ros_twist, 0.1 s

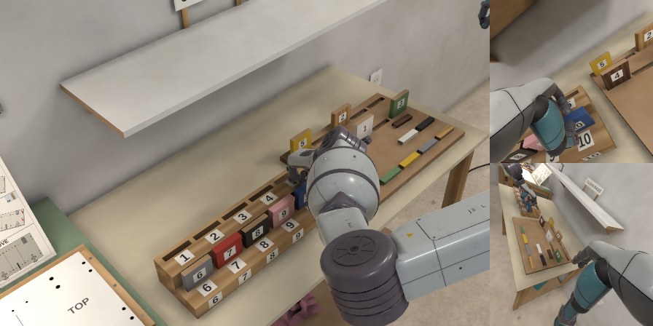R 505 -531 1081, 1 0 -100, 83 55 1, 119, tips 21 -14 152, 30 130 154, 6 130 155. L 709 217 848, 5 0 -100, -100 7 -5, 6, tips 24 -39 133, 27 -74 135, 9 -56 79. Base. Camera 99 1066 1824, 53 -55 -64, -75 -65 -7

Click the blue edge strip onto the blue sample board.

right_twist: {linear: {x: 0.000, y: 0.000, z: 0.000}, angular: {x: 0.00, y: 0.00, z: 0.00}}
right_gripper: {position: 0.119}
right_thumb: {thumb_x: 0.000, thumb_y: 0.000, thumb_z: 0.000}
right_index: {index_x: 0.000, index_y: 0.000, index_z: 0.000}
right_middle: {middle_x: 0.000, middle_y: 0.000, middle_z: 0.000}
left_twist: {linear: {x: 0.008, y: -0.002, z: -0.024}, angular: {x: 0.00, y: 0.00, z: 0.00}}
left_gripper: {position: 0.000}
left_thumb: {thumb_x: 0.000, thumb_y: 0.000, thumb_z: 0.000}
left_index: {index_x: 0.000, index_y: 0.000, index_z: 0.000}
left_middle: {middle_x: 0.000, middle_y: 0.000, middle_z: 0.000}
cmd_vel: {linear: {x: 0.000, y: 0.000}, angular: {z: 0.00}}
